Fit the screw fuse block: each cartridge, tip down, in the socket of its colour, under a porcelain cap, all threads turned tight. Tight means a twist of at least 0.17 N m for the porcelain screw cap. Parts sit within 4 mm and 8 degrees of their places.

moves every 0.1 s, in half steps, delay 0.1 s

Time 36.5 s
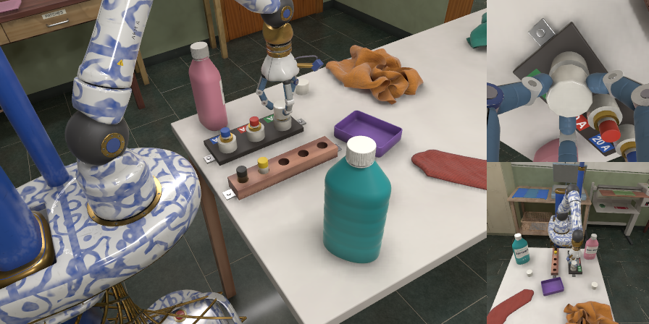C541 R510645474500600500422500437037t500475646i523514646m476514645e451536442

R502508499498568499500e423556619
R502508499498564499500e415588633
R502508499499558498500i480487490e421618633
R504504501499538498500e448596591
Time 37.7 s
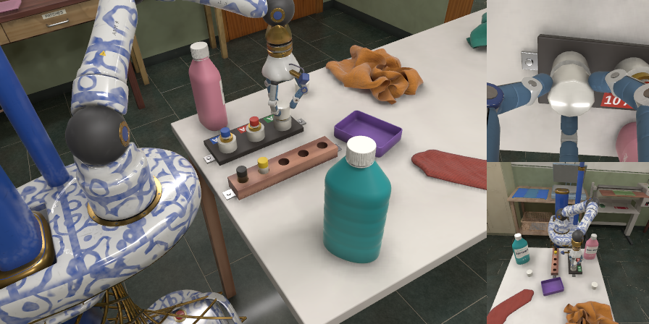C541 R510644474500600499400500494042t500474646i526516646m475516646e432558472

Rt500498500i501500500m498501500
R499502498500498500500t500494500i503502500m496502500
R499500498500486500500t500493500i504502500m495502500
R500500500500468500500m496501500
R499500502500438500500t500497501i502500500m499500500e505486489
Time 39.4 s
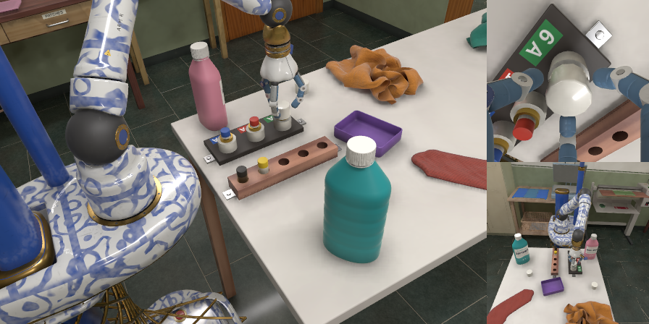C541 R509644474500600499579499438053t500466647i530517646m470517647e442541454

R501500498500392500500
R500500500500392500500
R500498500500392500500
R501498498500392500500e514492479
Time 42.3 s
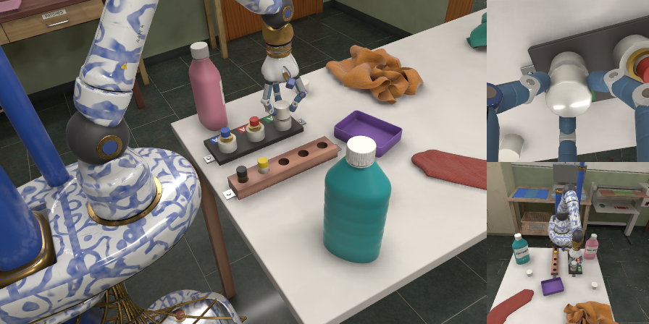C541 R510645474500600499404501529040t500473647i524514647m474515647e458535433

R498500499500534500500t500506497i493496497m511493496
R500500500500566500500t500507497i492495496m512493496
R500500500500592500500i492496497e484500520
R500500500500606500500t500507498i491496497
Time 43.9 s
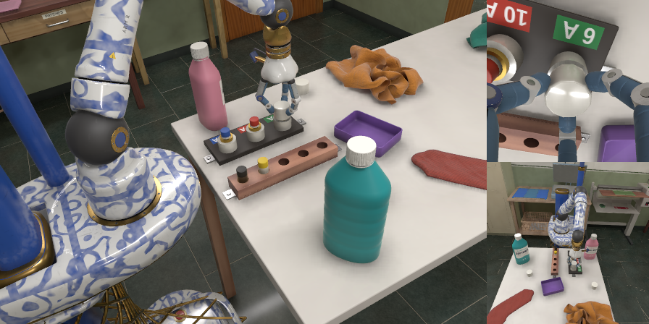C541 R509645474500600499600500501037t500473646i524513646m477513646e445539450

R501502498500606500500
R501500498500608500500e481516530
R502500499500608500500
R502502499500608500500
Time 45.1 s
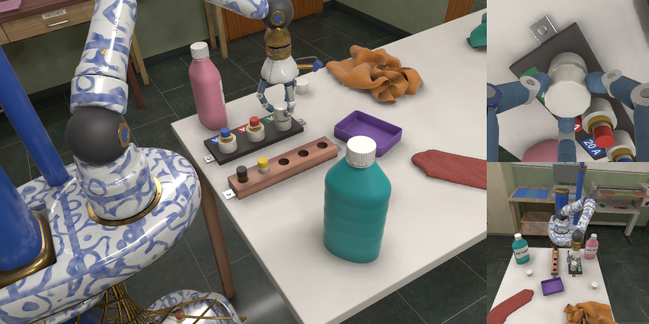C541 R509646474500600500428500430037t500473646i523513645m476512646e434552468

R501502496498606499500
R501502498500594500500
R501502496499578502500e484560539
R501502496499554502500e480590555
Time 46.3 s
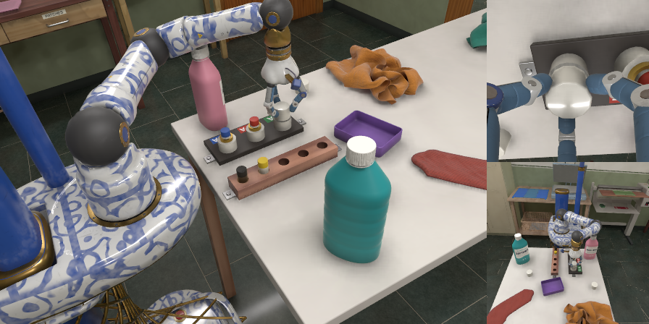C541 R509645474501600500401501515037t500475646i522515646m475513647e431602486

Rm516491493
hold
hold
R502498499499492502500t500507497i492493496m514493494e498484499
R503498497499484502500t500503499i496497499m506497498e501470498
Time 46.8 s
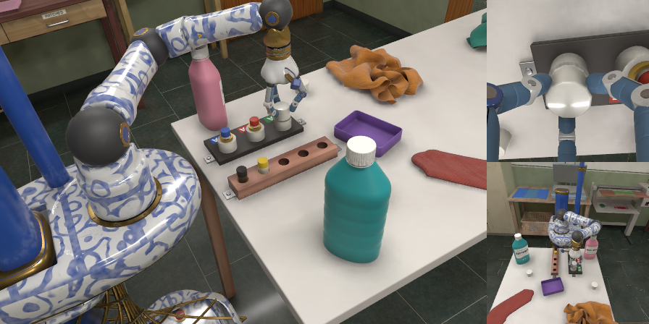C541 R509646474501600500401501513037t500475646i523514646m475513647e430601486

R502496494499480502500t500499500i500501500m499500500
R501498496498480499500i501500500m499500500
R501498496498478499500t500498500i502500500m499501500
R501498498500472500500t500497500i503501500m500501500e492470498
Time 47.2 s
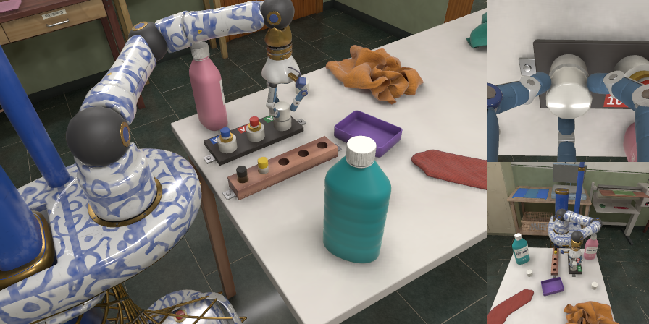C541 R509645473500600499400500499042t500473646i524515646m472514647e430598486

R501502498500456500500t500495500i504502500m498502500
R500504500500438500500t500494500i504502500m498503499
R500502500500416500500i504501500m498503499
R500500500500398500500m500502499
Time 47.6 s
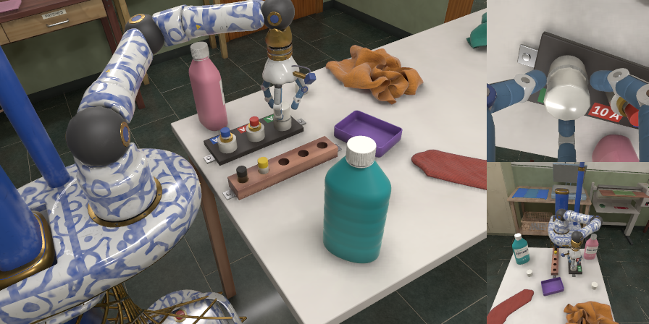C541 R510646473500600500410500456051t500467646i528517646m470517647e430591485

R500500500501392498500t500498501m500501500e497482497
R500500500501390498500
R500500500500390500500e497484497
R500498500500388500500
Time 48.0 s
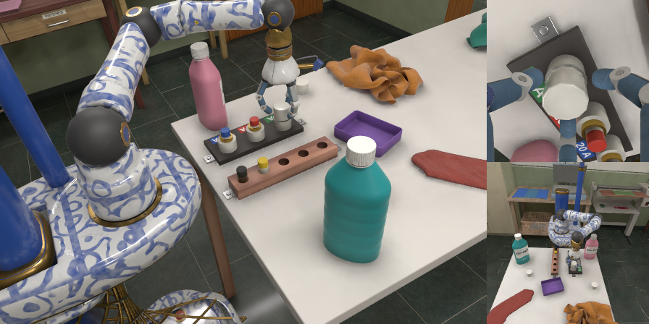C541 R510646473500600500469500405053t500465647i529517646m469518647e429587484

R500500500500388500500e497484497
R500498500501390498500
R500500500501392498500e497480495
R500500500500390500500
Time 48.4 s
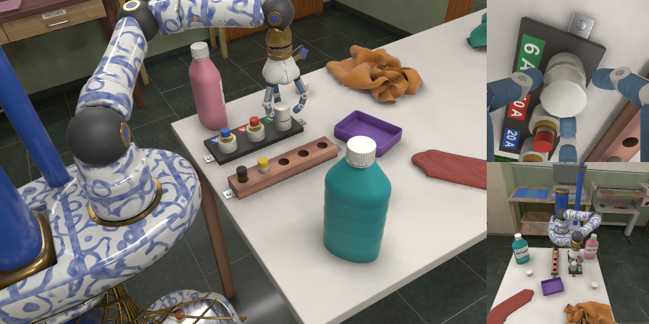C541 R510646474500600500548500412054t500465647i529517646m469518647e429583483

R500500500498388499500e500480494
R500498500500388500500
R499498502500390500500e500478494
R500500500501394498500
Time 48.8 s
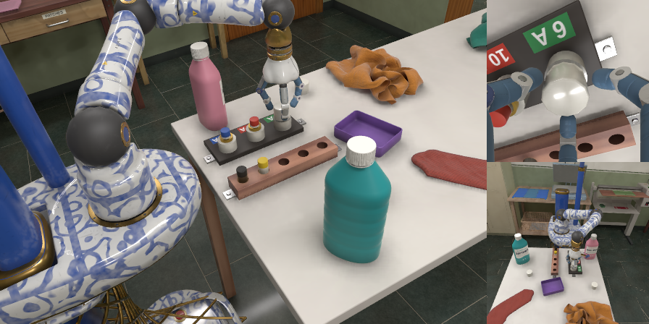C541 R510646474500600499597500475053t500465647i529517646m469518647e429578482

R500500500500412500500
R500500500500436500500e502486494
R500500500500462500500
R500500500500482500500
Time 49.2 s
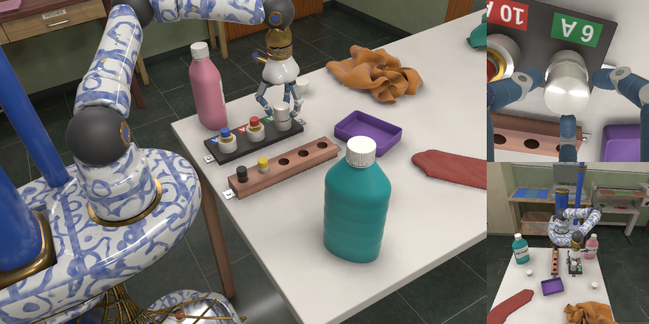C541 R510646474500600500597500524053t500465647i529517646m469518647e429574481

R500498500500494500500
hold
hold
R498500501500500500500t500506500i497498501m504498500
R496500501
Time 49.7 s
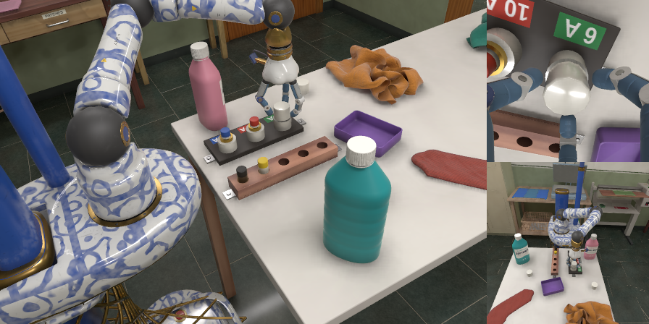C541 R510646474500600500596500527053t500465647i529517646m470518647e429574480

R496500501t500506499i496498500m504497500
Rt500505500i495497500m504497500
Ri495497500m504497500
R500500500500502500500t500501500i499499500m501500500
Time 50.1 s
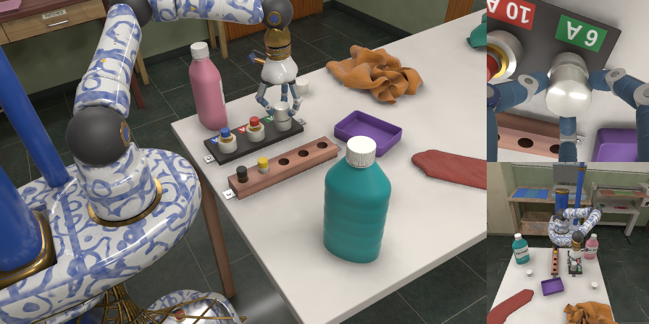C541 R509646474500600500596500527042t500472647i525515647m474515647e428574480

R500500500500516500500t500504498i495497498m505497498
R500502500500532500500t500509496i489494495m510494496
R500502500500556500500t500511496i486492494m513492495e498520508
R500500500500576500500m512493495
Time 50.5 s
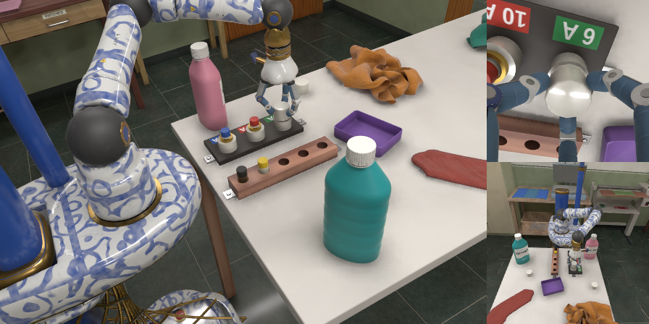C541 R509646474500600500599500511039t500473646i524514646m476514646e428576481

R501500498500584500500e500524508
R501500498500586500500
R501500498500586500500e500522506
R501500498500586500500
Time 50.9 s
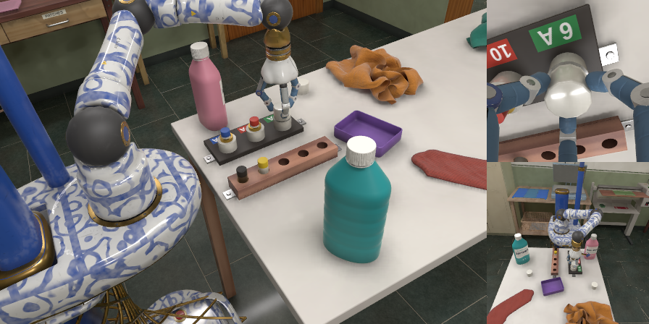C541 R509646474500600499588499452038t500473646i524513646m477514646e428580483

R501500498500586500500e502524507
R501500498500586500500
R501500498500582500500
R501498498500578500500i486496495m509492496e503514503
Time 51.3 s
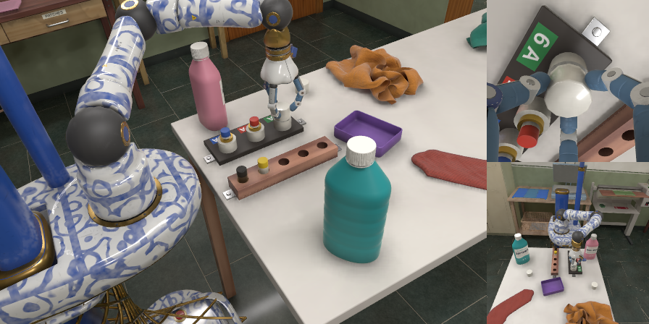C541 R509646474500600499543499410038t500473646i525512646m478515646e428584484

R502498499500564500500
R501500498500546500500t500511496i483500495m507488496
R499500498500526500500i484502495m507486495
Ri484502495m506486495
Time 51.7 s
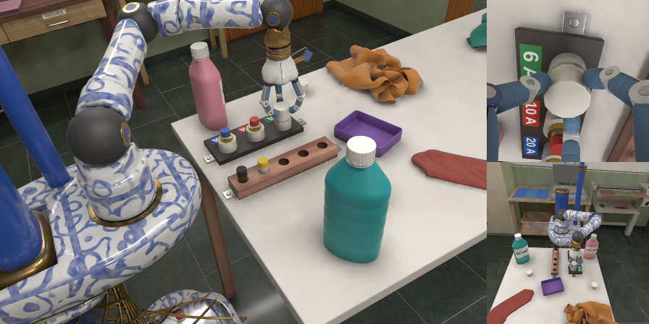C541 R509646474500600499503499400037t500473646i525509646m479516646e428585484

R501498498
Ri483503495m505485496
Rt500508497i490498497m506493497
R501498498500496500500t500503499i496500499m502497499e502504501
R501496498500490500500t500499500i501499500m500501500e502504501
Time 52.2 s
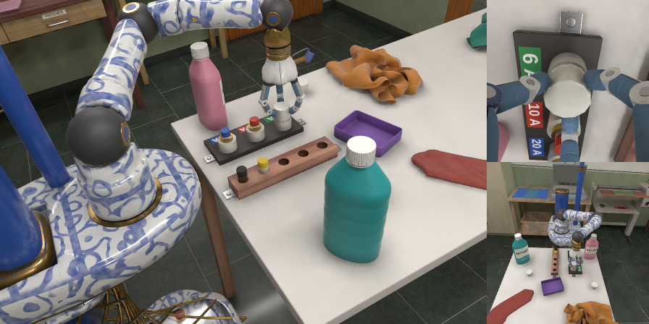C541 R509646474500600499503499400038t500473646i525510646m478515646e428586484

Rt500499500i501500500m499501500
R500496500500498500500t500499500i502500500m499502500
R500498500t500498500i502501500m498502500
R500496500t500495500i505503500m495503500
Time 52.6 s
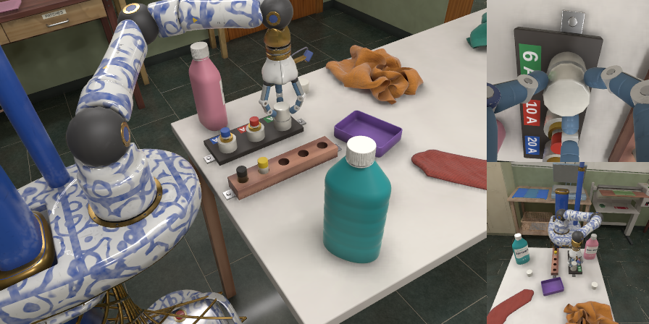C541 R509645474500600499507499400042t500470647i527510646m477517646e428586484

R501480498500496500500i504505500m494501500
R501462496501488498500i502505500
R512454481504468493500i501504500m497499500
R525454464506444485500t500499500e508462488
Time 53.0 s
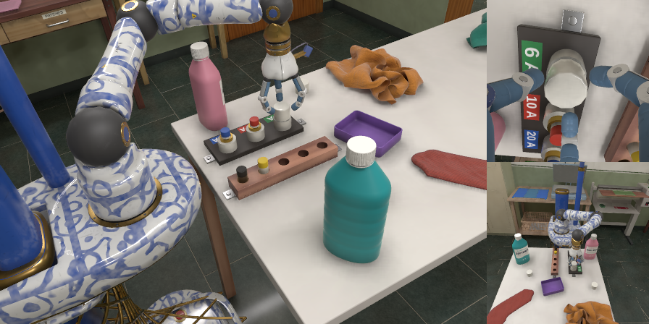C541 R509640473501600500514500401052t500466647i530515646m471518646e428581483

R540468443507428477500m499500501e512464487
R548484429504420472500e521466485
R552496422496418470500i500501500e527470485
R555500420491416468500e536474484
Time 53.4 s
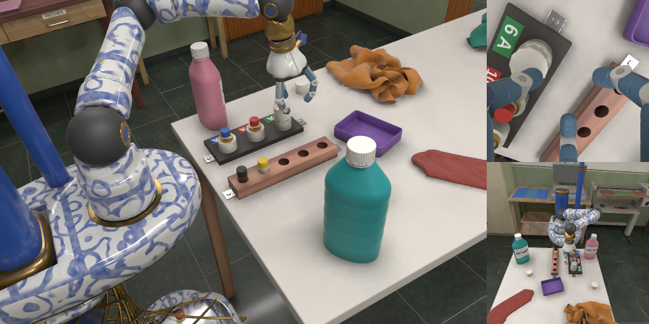C541 R518635461515598509562497422054t500465647i531517646m470518647e432574480

R557504421483416472500e545480482
R557504419476416474500e554484480
R557502419473416479500e561486476
R557502421469418485500e566490474
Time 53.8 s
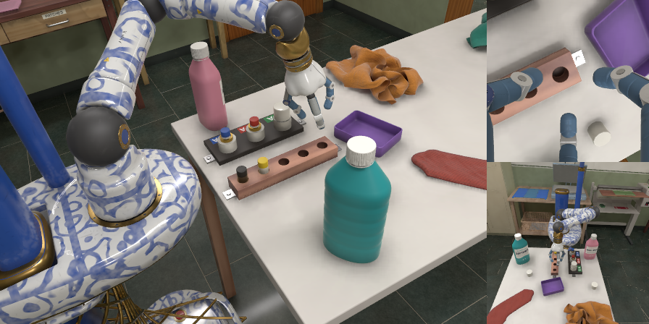C541 R531635444528595510593476474054t500465647i531517646m470518647e444569475

R559504421467418490500e574494468
R559504421468418497500e578496460
R558502423469418506500e587500451
R558504423471418514500e592506442
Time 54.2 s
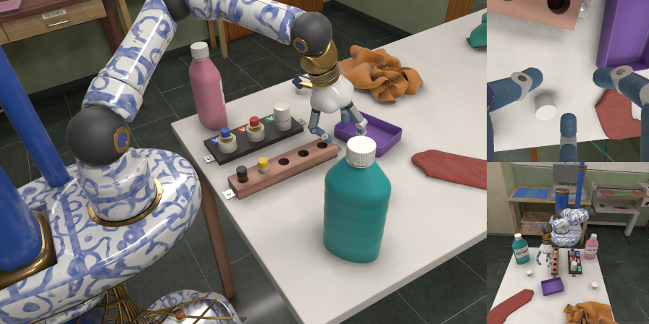C541 R543636427527596506589473537054t500465647i531517646m470518647e461568467

R557510425475416522500e600512429
R554518430480418525500e596520422
R545530440487426523500e582526426
R532538455494438519500e564530439
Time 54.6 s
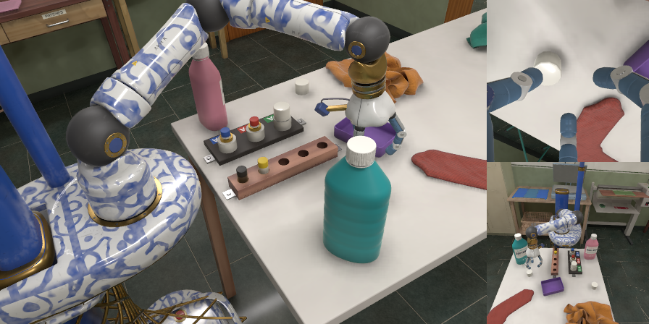C541 R555639411508600500553496585054t500465647i531517646m470518647e481572451

R517536476499454512500
R507530492499468504500
R501518498500482500500
R500508500501494498500
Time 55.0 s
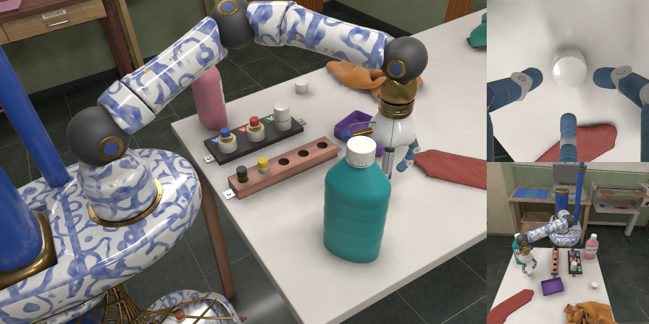C541 R558647407499600499525501597054t500465647i531517646m470518647e487576446

hold
hold
hold
R496512501
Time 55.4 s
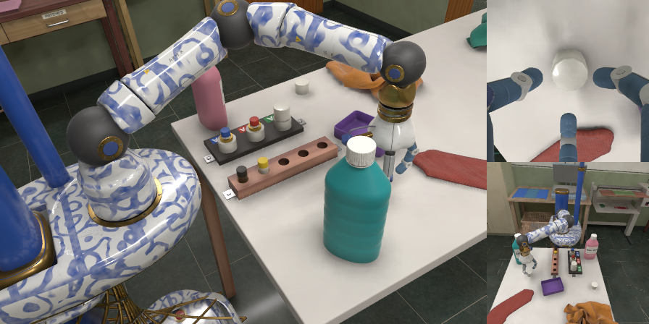C541 R558647407500600500523500597054t500465647i531517646m470518647e487576446

R493526502
R495534503
R498534501
R498528499e502518507
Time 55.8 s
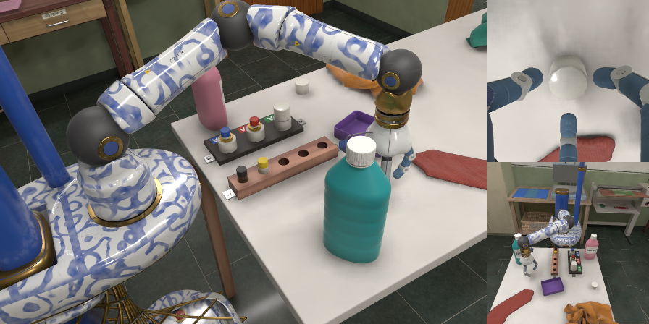C541 R557653407500600500524500597054t500465647i531517646m470518647e487578447

R498520499
R500512500
hold
hold
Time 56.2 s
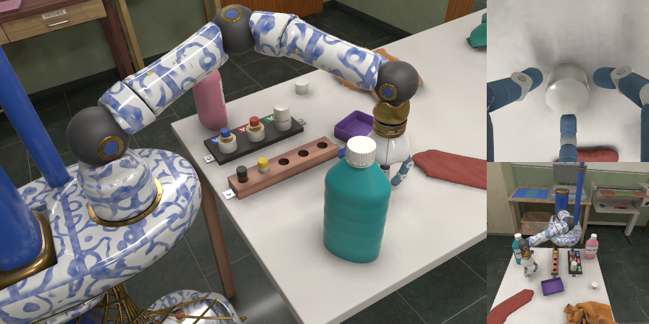C541 R557656407500600500524500597054t500465647i531517646m470518647e487580448

hold
R500500500t500506500i495498501m505497500
R500502500i491495501
Rt500506500i496498500m505496500
Rt500505500i495497500m505496500
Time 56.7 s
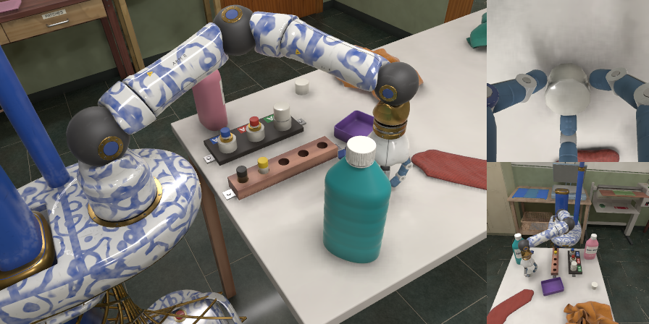C541 R557657407500600500524500597043t500471647i525514647m474515647e487580448

Rt500506498i493496497m507495497
R500498500t500513495i484491493m515491493
R500484500t500514495i483490492m517490492
R498466499t500513495
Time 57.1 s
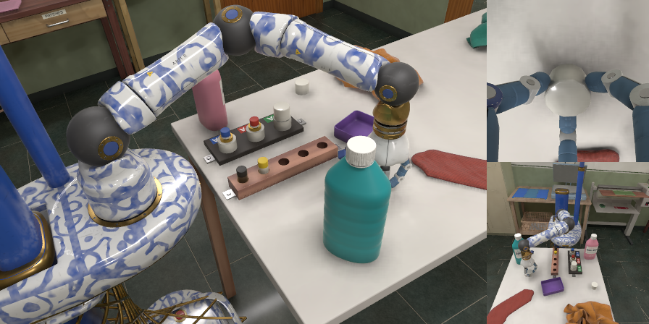C541 R557656407500600500524500597037t500473646i523513646m477513646e487579448

R496442501t500514495i483490492m517490492
R492426506499496498500e482466505
R477424514500480494500e463456520
R460430522498462491500t500515494i482489491m519489491e445444530
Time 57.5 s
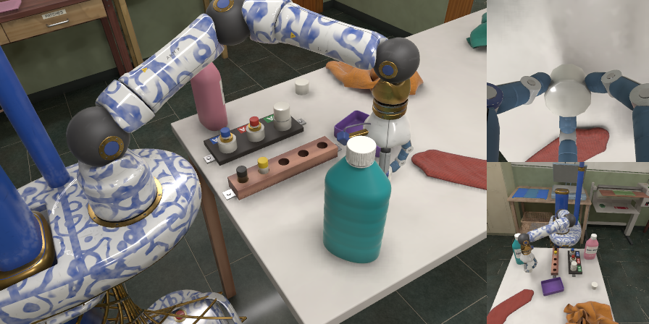C541 R555642408503600500518500598037t500474646i523513646m477513646e483572449

R448450528497438489500i481488490m520489490e434440535
R445472532495422488500t500517493i479487489m522487489e428442531
R442488533493414490500t500519492i477486488m523487488e426444526
R440496533492414491500e428448516
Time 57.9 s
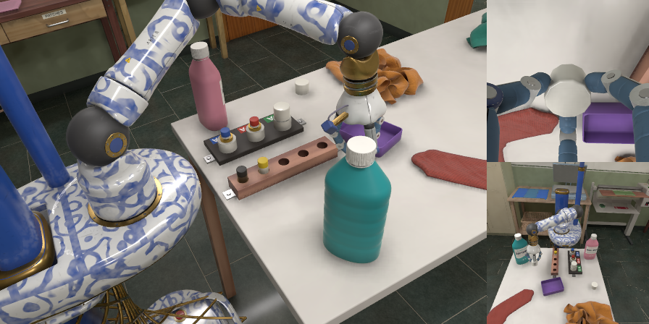C541 R543635415511599501466503594036t500474646i523513646m477513646e467559456

R440498533491414495500e429434494
R440500534490412499500e430404448
R438500532489412503500e439378388
R440498533490414505500t500518492i478487488e454386353
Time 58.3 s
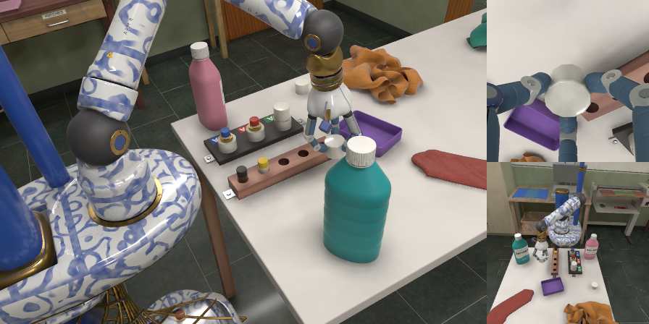C541 R530635422511599502416509554036t500474646i523513646m477513646e453539444

R449494533493422504500e470422362
R456494531493430504500e481452386
R459494527494438505500e491470404
R465496521496446505500e499482418
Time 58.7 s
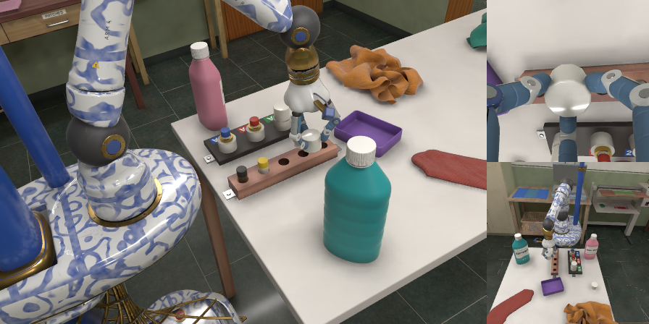C541 R520635428508600501400508504036t500474646i523513646m477513646e448527419

R469498520496452505500e504492430
R469498520496454505500e507496435
R469498520497456503500e508500436
R467500520499454504500e514504431
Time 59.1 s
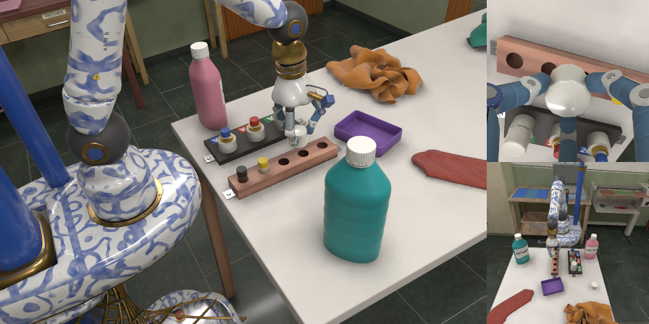C541 R514634431505600500405505470036t500474646i523513646m477513646e449526405

R467500520500454506500e520508431
R469498520500454506500e525514430
R460500524498442506500e537526415
R450498529498426506500e559550392
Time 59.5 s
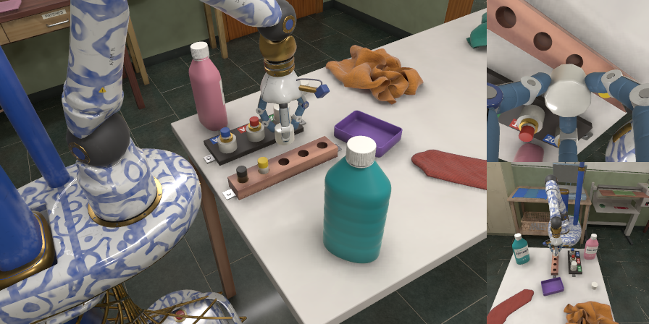C541 R506635436501600499422500438036t500474646i523513646m477513646e455529390

R442496533501414504500e582580376
R442496535501412502500e608620382
R431496542502434501500e601616427
R413498554502470501500e558554494
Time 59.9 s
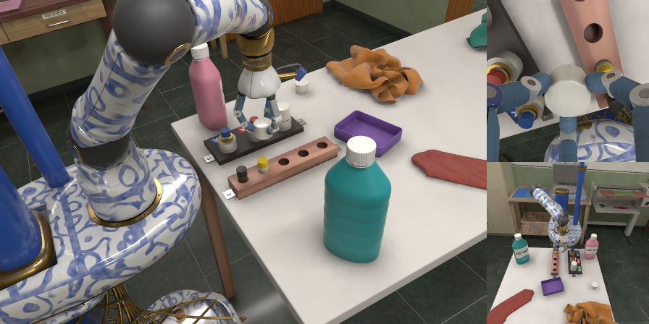C541 R494634443500600499468500405036t500474646i523513646m477513646e474549368

R404500557e521498535
R413502549e504478549
R435506537e502482542
R455510526e502488534
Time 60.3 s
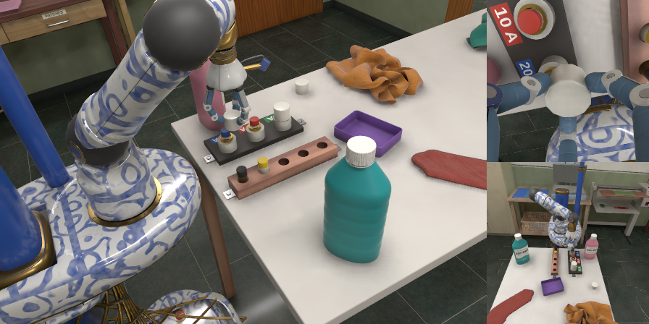C541 R476635453501600500472500404036t500474646i523513646m477513646e476547376

R473510515e504494522
R488506505e502498509
R498502501500500500500e501500502
hold
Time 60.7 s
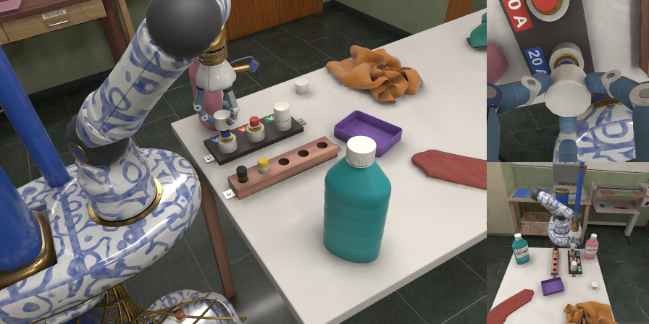C541 R473636455500600500471500404036t500474646i523513646m477513646e477546379

hold
hold
R502516501
R501530502
